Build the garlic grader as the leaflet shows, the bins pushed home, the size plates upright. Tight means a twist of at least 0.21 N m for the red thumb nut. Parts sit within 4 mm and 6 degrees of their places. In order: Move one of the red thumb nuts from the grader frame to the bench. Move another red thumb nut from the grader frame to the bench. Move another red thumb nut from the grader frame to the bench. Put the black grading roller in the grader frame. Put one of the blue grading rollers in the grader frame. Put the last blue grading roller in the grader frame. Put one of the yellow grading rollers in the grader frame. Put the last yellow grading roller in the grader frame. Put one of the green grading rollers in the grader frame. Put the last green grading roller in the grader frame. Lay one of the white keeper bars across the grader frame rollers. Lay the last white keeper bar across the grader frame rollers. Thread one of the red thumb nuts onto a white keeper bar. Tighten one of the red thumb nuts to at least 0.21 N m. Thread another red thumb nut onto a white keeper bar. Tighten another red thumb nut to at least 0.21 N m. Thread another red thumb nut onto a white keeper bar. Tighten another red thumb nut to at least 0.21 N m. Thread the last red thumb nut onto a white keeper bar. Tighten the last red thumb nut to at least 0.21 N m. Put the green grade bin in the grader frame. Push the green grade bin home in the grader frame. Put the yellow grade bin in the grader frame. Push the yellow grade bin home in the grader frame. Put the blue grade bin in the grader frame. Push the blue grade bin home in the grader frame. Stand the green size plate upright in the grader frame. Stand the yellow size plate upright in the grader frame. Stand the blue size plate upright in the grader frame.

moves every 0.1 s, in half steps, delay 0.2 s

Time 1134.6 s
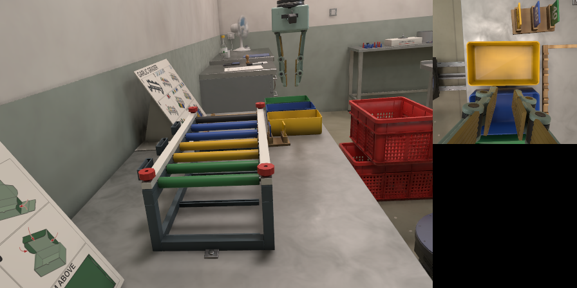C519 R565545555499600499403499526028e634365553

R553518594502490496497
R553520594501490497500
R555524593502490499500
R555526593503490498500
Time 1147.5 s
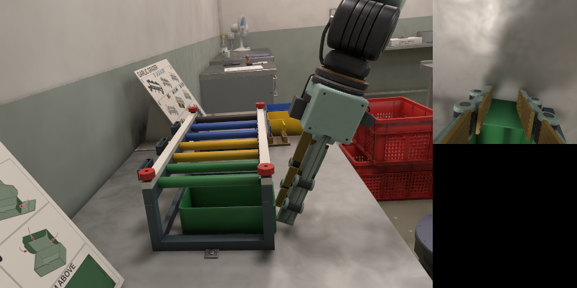C519 R526580397464593505489501401045e632430452

R488500501
hold
hold
hold
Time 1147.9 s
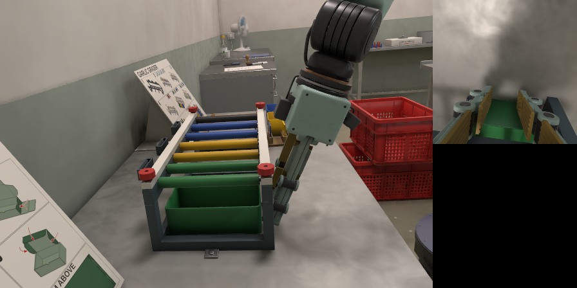C519 R522580398463593504489500401045e629434454

R522492497499500496500
R545482498498500490500
R557462509498504487500
R557452529500510486500
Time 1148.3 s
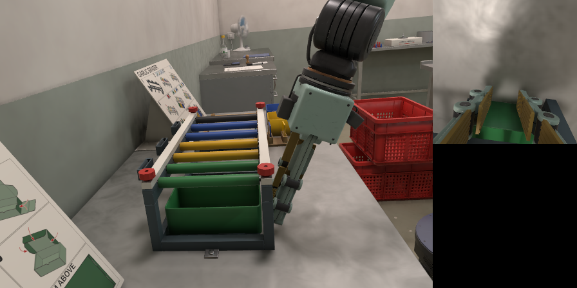C519 R524579397464593504489500401045e629432454

R552458561499522488500
R544470591499530488497
R540484606499534488500
R539486609499536488495
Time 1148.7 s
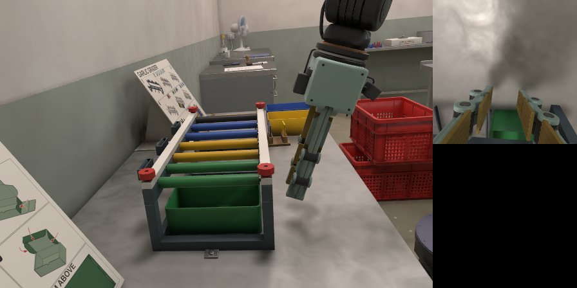C519 R536570406471595505479499402045e633418457

R542488610500538490500
R539488609500538490500
R539490609499536488500
R540488611499536488496
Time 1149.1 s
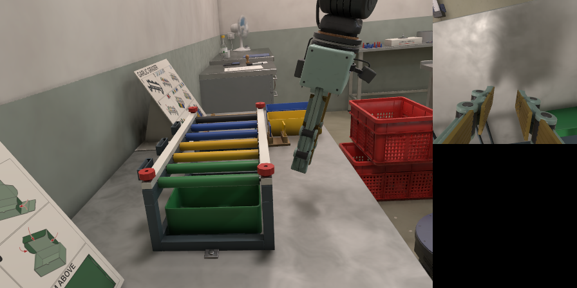C519 R544567428477597509455498411040e633404467

R539488609499536491500
R539490609499536491500
R539490609499536491500
R539492609499536491497
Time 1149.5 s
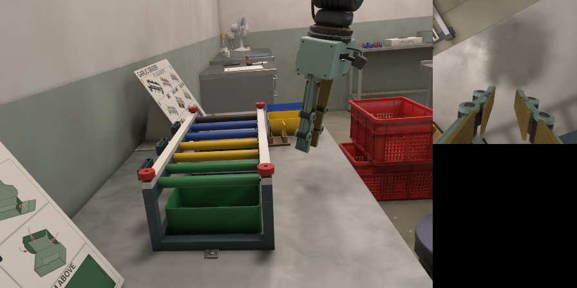C519 R552565451484598510434497425036e632394479

R539490609497536492500
R539490609497536492500
R539492609497536492500
R539492609497536492496
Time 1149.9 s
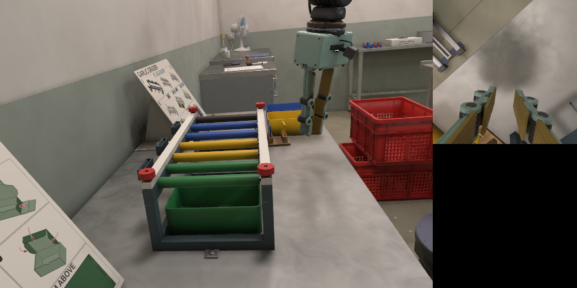C519 R561563473490599510417498444033e632385493

R541492608495536493500
R541490608495536493500
R541492608497534495500
R538494608497534495497
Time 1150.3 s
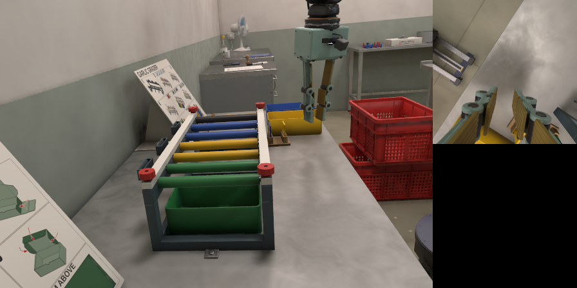C519 R569561496496600507405498468029e631377508

R538494608495536496500
R538496605495534496500
R534496595496530498500
R531498583498528497500
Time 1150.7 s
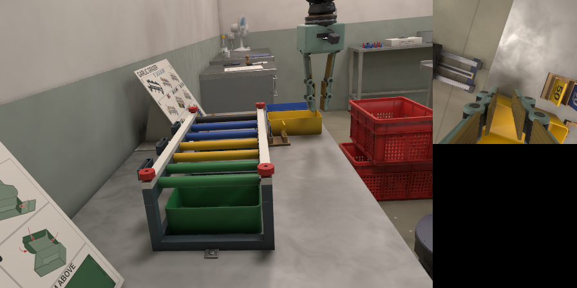C519 R577560519498600503400499493026e632371525

R523504562499520498500
R516508540501512497497
R507506517502506499500
R501502504
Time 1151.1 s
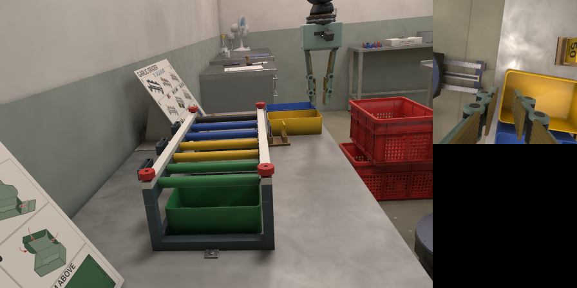C519 R583560535499600499401499511026e633368539

hold
R500498500502500499500
R498500501
hold
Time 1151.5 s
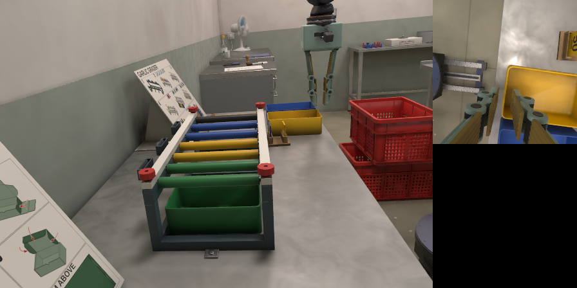C519 R584560536499600500401499512023e632368540

hold
hold
R502516499
R501534497
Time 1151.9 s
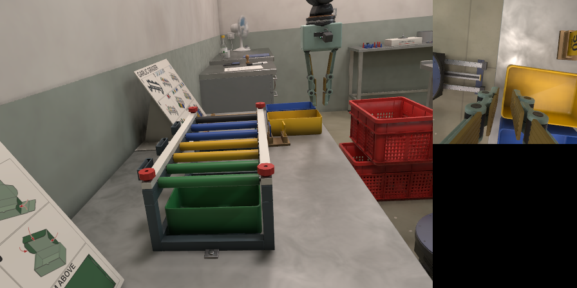C519 R584560536500600500401500513023e632368540

R499546498
R500544500
R500536500
R500530500
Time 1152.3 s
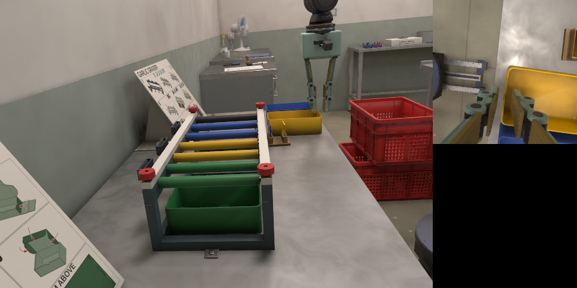C519 R584567536500600500401500513023e628372540

R500518500
R500510500
R500504500
hold
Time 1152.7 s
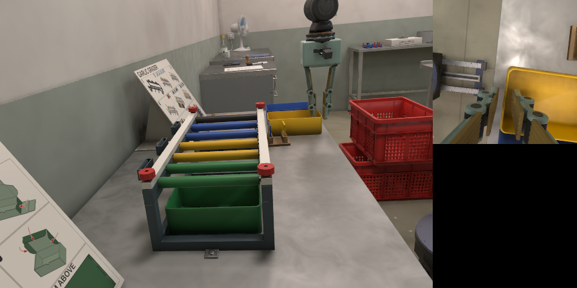C519 R584573536500600500401500513023e625377539

hold
R500500500500500500477
hold
hold
hold
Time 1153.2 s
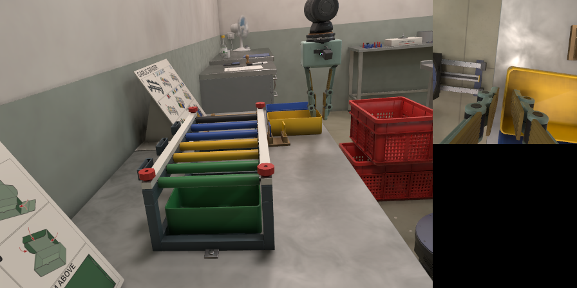C519 R584573536500600500401500513023e624377539

hold
hold
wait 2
R504478499
R509452499
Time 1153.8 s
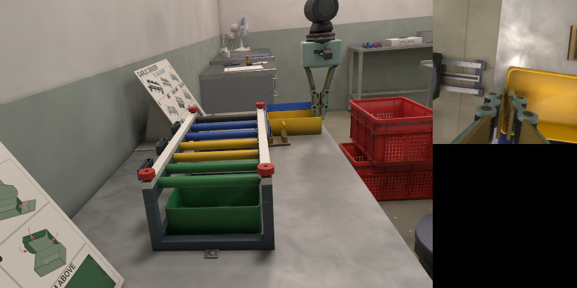C519 R584573536500600500401500513002e624378539

R512422496
R513408486
R511416456
R504440424
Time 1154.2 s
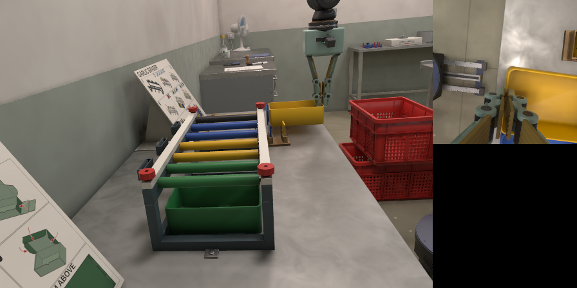C519 R585561535499600500401499513002e630370540

R495470399
R493488391
R489502389
R490510390
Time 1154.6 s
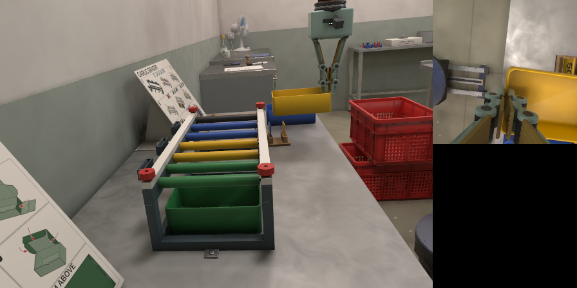C519 R586550519500600501401500513002e640361531

R489512389
R489512389
R491512389497498502500
R489514389
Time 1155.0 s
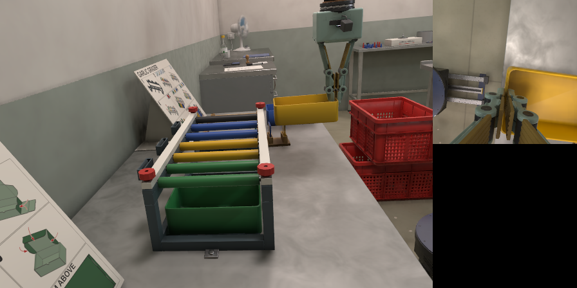C519 R584552495501600502401500513002e640365515

R489512389
R487514390
R490514390
R490512390496498501500
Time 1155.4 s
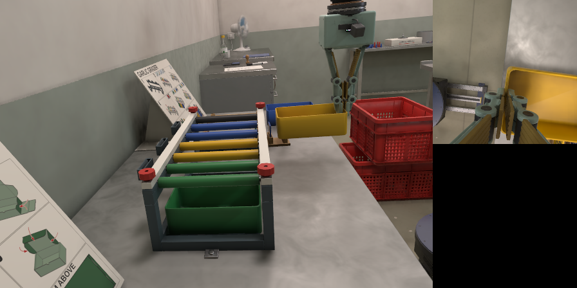C519 R582555472501600502401500512002e640371500

R488514391
R485516391
R484522392
R483526398
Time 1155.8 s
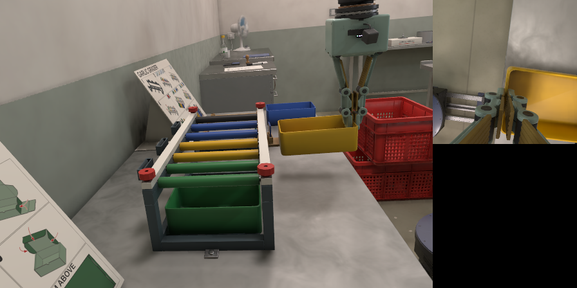C519 R579557449501600502401501511002e640378486

R480534412
R478540430
R479538459
R482532481
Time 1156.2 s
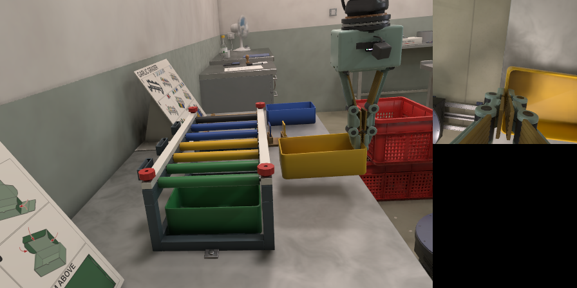C519 R575563429502600502401501511002e639389473

R489518495
R494506499
hold
R498500501499500503500
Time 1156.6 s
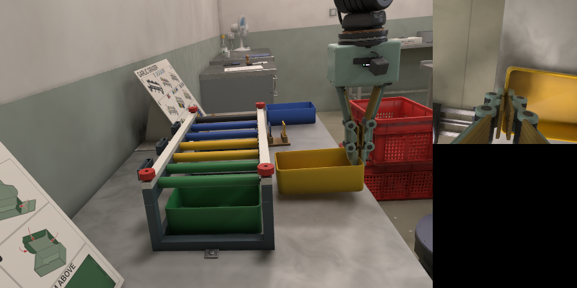C519 R572569425501600500401501511002e636397470

hold
R500498500
R497498499
R480498502
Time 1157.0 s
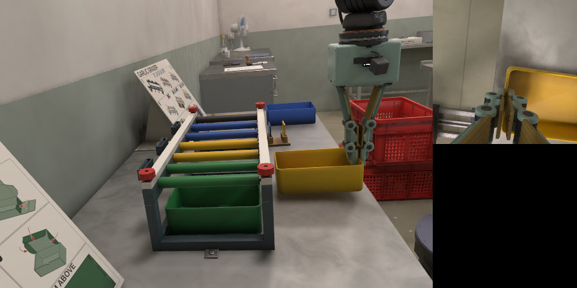C519 R572569425500600500401500511002e637396470

R457500505
R430500507
R412502510
R408504511
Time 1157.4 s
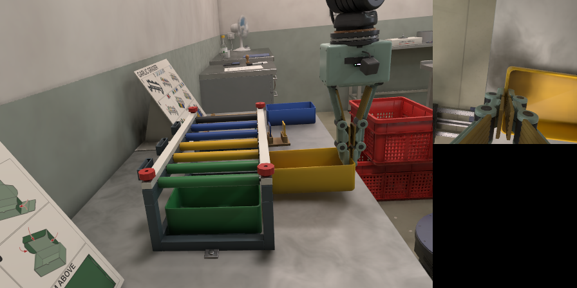C519 R566569425500600500401500511002e635398471

R414510509
R421512509
R430514507
R446512506
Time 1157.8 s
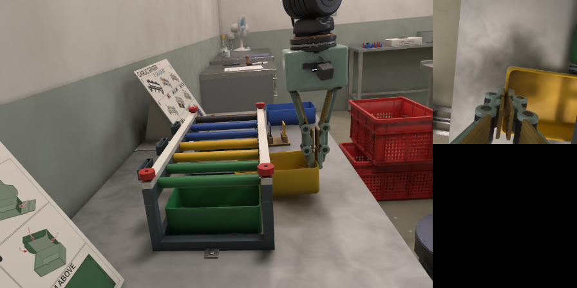C519 R548570427502600500401502511002e626409474

R463508503
R482506503
R496504501
R500502500
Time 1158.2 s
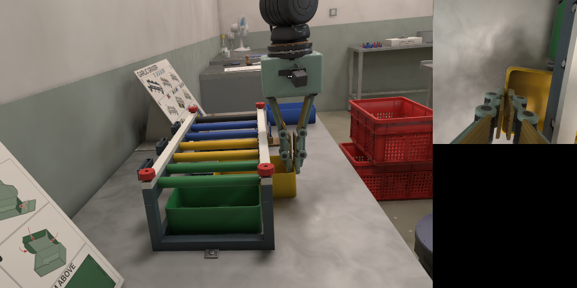C519 R537572428501600500401501511002e620418476

R502500499
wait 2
R501500497500498500500
R501500497500498500518
hold
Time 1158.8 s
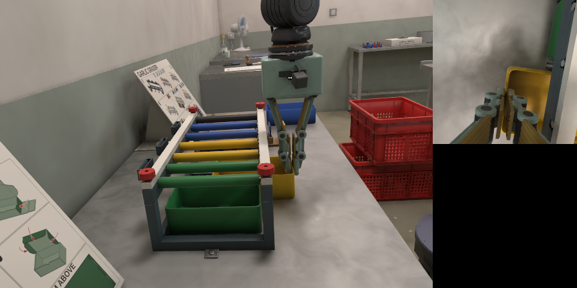C519 R537573428500600500401500511002e620418476

R500500500
hold
hold
hold
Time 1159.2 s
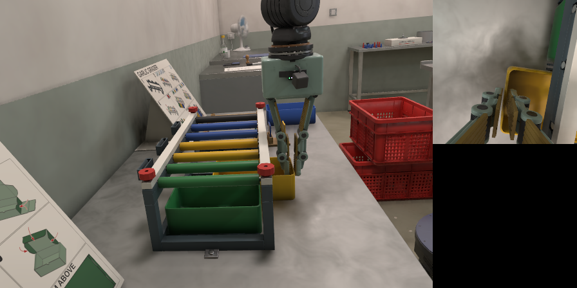C519 R537573428500600500401500510017e620418476

R500496500
R500478500
R502460499500498500500
R515456497500480500500
R529466497502458499500
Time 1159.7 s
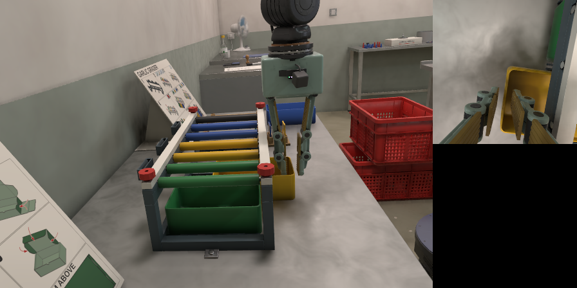C519 R537571428500600500401500510024e621417476

R538480495502444499500
R544494496502438499503
R538508498506436501500
R530514498509436503507
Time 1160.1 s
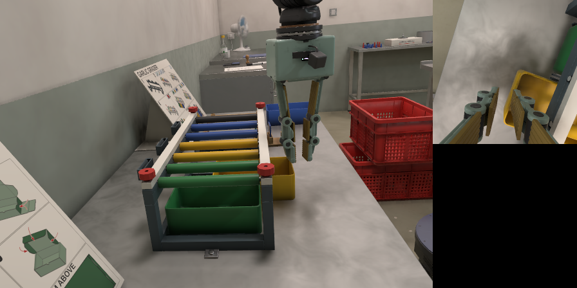C519 R542564427499600500401499484024e625409476

R520520498515438507500
R514526500520440511505
R510528500519440516500
R510530500517440517505
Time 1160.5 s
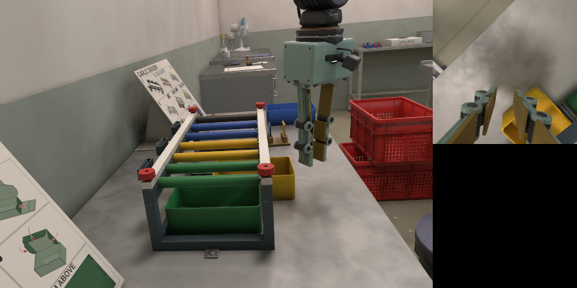C519 R549566427495600505420499441031e629406472

R510528500514440520500
R509526499510442522504
R509524499508448522500
R507520500505456518500
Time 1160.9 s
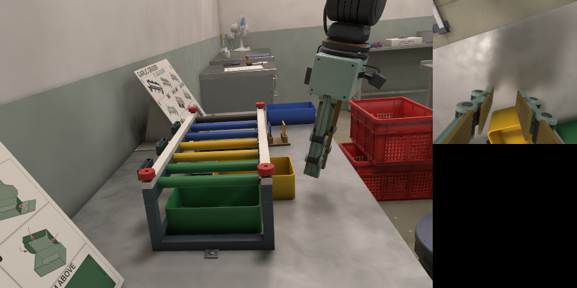C519 R551573427480597511453500412041e634404466

R496520501504466512500
R474518501503480508500
R455516505501492504500
R452512504
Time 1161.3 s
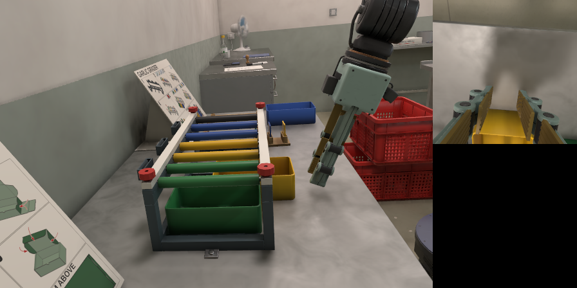C519 R552577427464593505486500401045e637402464

R449502506
R441500507
R434502507
R431500509
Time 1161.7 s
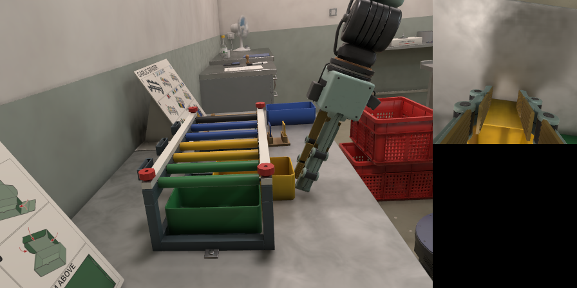C519 R542580428463593504489500401045e632407466

R437498507
R453500506
R471498501499498503500
R487498502
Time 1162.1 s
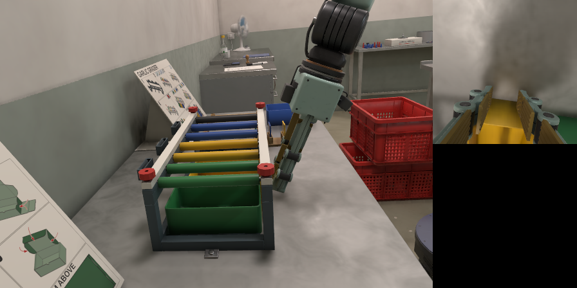C519 R529580430464593505489500401045e626414469

hold
hold
hold
R522492497499500496500
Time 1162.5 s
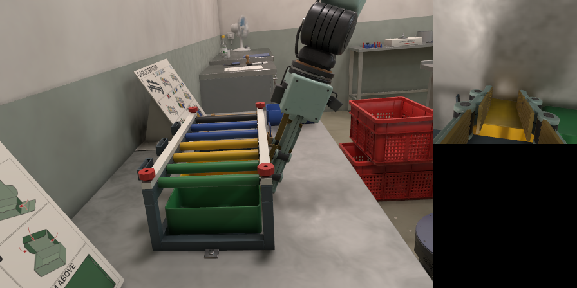C519 R525580430463593504490500401045e625416470

R547482497499502491500
R559462508499506488500
R558452528498510487500
R550458562498520487500
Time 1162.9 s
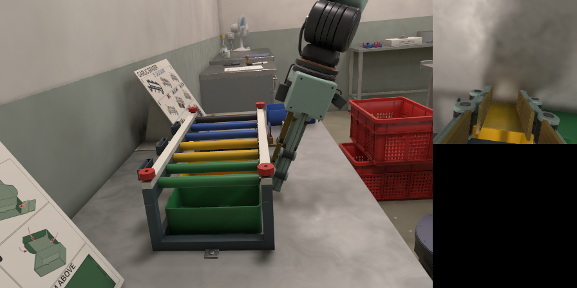C519 R529578430465594504489500401045e627412470

R544472591499530488497
R540484606499534488500
R539486609498534490495
R539486609498536490500
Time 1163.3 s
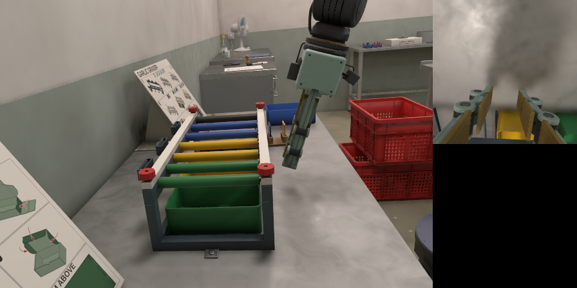C519 R540570441472596506476499403045e630400476

R539488609500536490500
R539490609500536490500
R539488609499536491496
R541490608499536491500
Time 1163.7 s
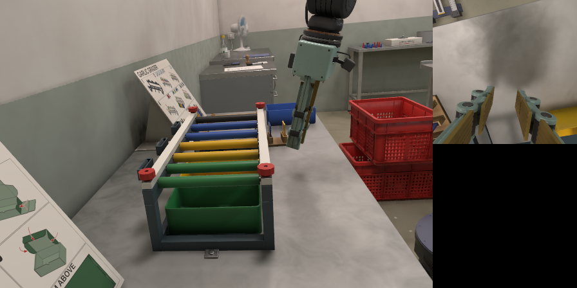C519 R549567463479597509453498412040e630390488

R539490609499536491500
R539490609499536491500
R539490609497534492497
R541492608497534492500
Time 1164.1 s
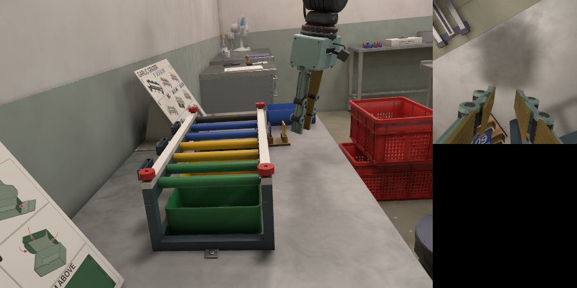C519 R557565486485598511432498427036e629383501

R541492608497536492500
R538490608497536492500
R539490609495536493496
R539492609497534495500
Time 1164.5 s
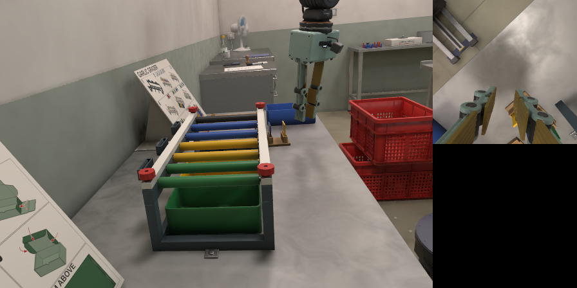C519 R565563509492599510416498446033e629376516

R541492608497534495500
R540492606497534495500
R538492608495536496497
R540494606495536496500
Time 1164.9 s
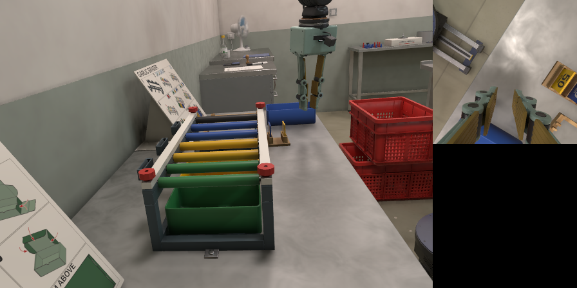C519 R574561531496600507405499469029e630371533

R540496604495534496500
R534496595496530498500
R530498582499526498500
R522502560499520498500
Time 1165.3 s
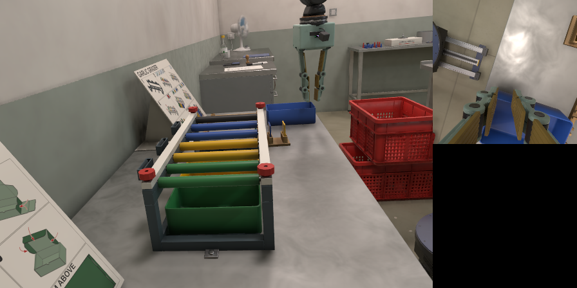C519 R582559554499600502400499495026e632368552

R515508539501512497500
R506506520502506499500
hold
hold
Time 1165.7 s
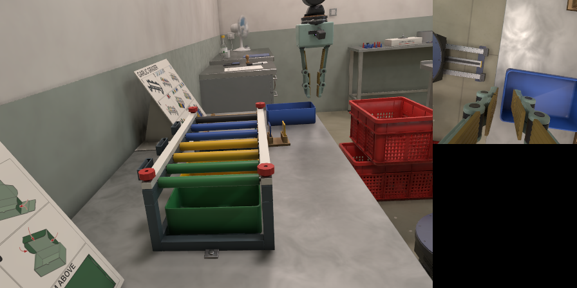C519 R587560568499600499400500510026e634367563

hold
R500500500
R500510500
R499526503
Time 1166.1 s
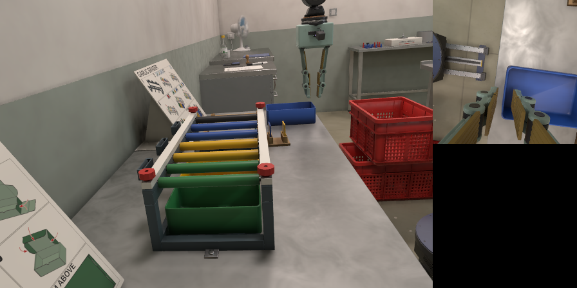C519 R587560568500600500401500511026e634367563

R498540501
R500544500
R500542500
R501534502
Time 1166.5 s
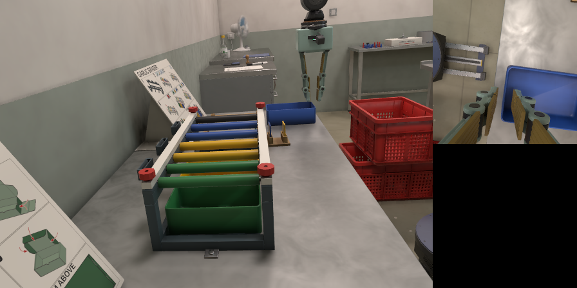C519 R587565569500600500401500511026e630370564

R501524502
R500514500
hold
hold
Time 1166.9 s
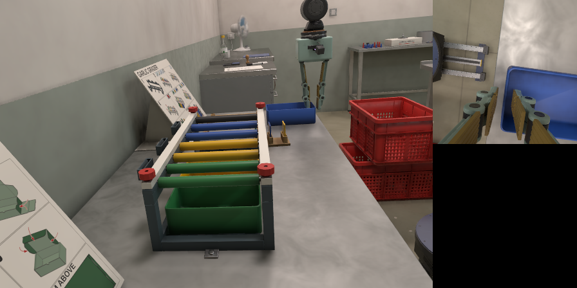C519 R587572569500600500401500511026e626376565

R502500499500500500474
hold
hold
hold
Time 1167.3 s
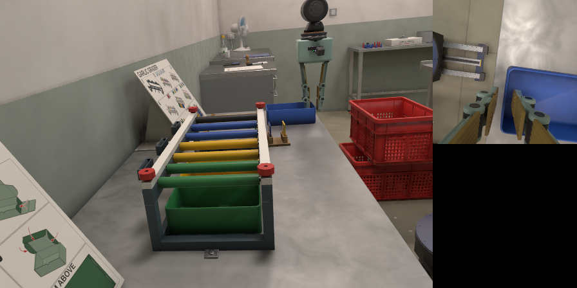C519 R587573569500600500401500511026e625377564

hold
hold
hold
hold
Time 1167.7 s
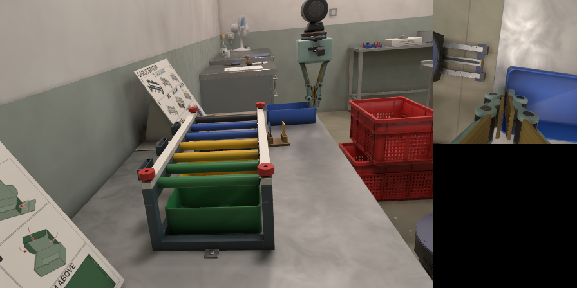C519 R587573569500600500401500511002e625377564

R504476499
R509452496
R513430476
R510426452
R503440420
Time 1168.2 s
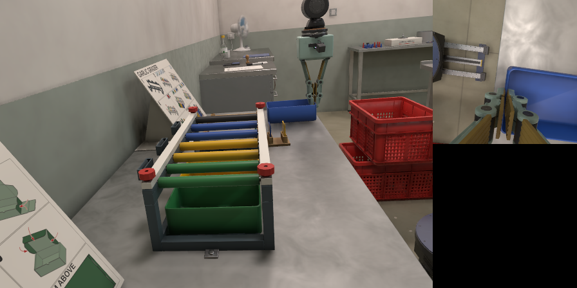C519 R588568568500600500401500511002e628373564

R498460399
R491478389
R491480385
R489484386
